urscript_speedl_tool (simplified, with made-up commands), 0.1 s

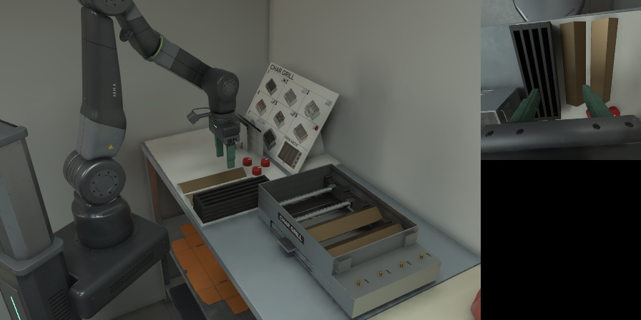R -55 598 1092, 1 100 0, -44 1 90, 67. Base. Camera 1603, -1 48 87, 100 2 0

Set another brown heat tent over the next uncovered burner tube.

speedl(in_tool([0.119, 0.245, 0.040, 0.00, 0.00, 0.00]), a=5)
rq_move(99)
set_base([0.000, 0.000, 0.00])
